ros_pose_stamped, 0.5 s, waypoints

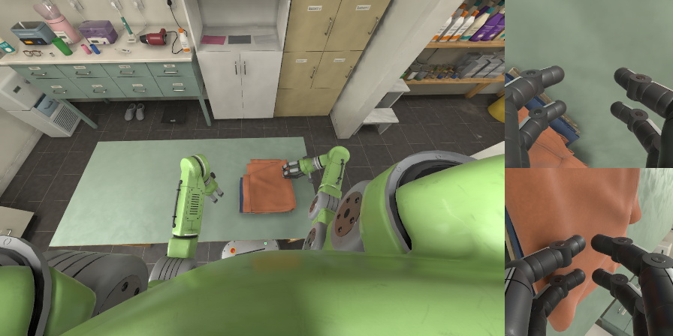R 421 -253 88, 14 77 -62, 12 61 78, 4, tips 18 -10 147, 18 10 147, -18 10 146, -18 -12 147. L 374 120 132, 0 1 -100, 77 63 0, 44, tips 18 30 147, 18 -30 147, -18 -30 146, -18 30 146. Base. Head -12 63. Camera 94 -14 869, 45 -9 -89, -20 -98 0
right_pose: {position: {x: 0.4209, y: -0.2531, z: 0.0885}, orientation: {x: 0.083, y: 0.897, z: 0.433, w: 0.038}}
right_gripper: {position: 0.0042}
right_thumb: {thumb_x: 0.0183, thumb_y: -0.0102, thumb_z: 0.1467}
right_index: {index_x: 0.0184, index_y: 0.0101, index_z: 0.1466}
right_middle: {middle_x: -0.0184, middle_y: 0.0104, middle_z: 0.1464}
right_ring: {ring_x: -0.0184, ring_y: -0.0117, ring_z: 0.1471}
left_pose: {position: {x: 0.3741, y: 0.1196, z: 0.1322}, orientation: {x: -0.428, y: -0.904, z: -0.002, w: 0.003}}
left_gripper: {position: 0.0440}
left_thumb: {thumb_x: 0.0181, thumb_y: 0.0299, thumb_z: 0.1467}
left_index: {index_x: 0.0184, index_y: -0.0301, index_z: 0.1466}
left_middle: {middle_x: -0.0184, middle_y: -0.0299, middle_z: 0.1464}
left_ring: {ring_x: -0.0184, ring_y: 0.0301, ring_z: 0.1463}
base: {forward: 0.0000, left: 0.0000, turn_left: 0.000}
head: {pan: -0.202, tilt: 1.098}

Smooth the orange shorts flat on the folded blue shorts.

right_pose: {position: {x: 0.4248, y: -0.2539, z: 0.0965}, orientation: {x: 0.083, y: 0.897, z: 0.433, w: 0.040}}
right_gripper: {position: 0.0043}
right_thumb: {thumb_x: 0.0183, thumb_y: -0.0105, thumb_z: 0.1467}
right_index: {index_x: 0.0184, index_y: 0.0102, index_z: 0.1467}
right_middle: {middle_x: -0.0184, middle_y: 0.0105, middle_z: 0.1465}
right_ring: {ring_x: -0.0184, ring_y: -0.0109, ring_z: 0.1474}
left_pose: {position: {x: 0.3744, y: 0.1188, z: 0.1317}, orientation: {x: -0.428, y: -0.904, z: -0.002, w: 0.003}}
left_thumb: {thumb_x: 0.0181, thumb_y: 0.0298, thumb_z: 0.1467}
left_index: {index_x: 0.0184, index_y: -0.0308, index_z: 0.1468}
left_middle: {middle_x: -0.0184, middle_y: -0.0303, middle_z: 0.1462}
left_ring: {ring_x: -0.0184, ring_y: 0.0302, ring_z: 0.1463}
base: {forward: 0.0001, left: 0.0007, turn_left: 0.000}
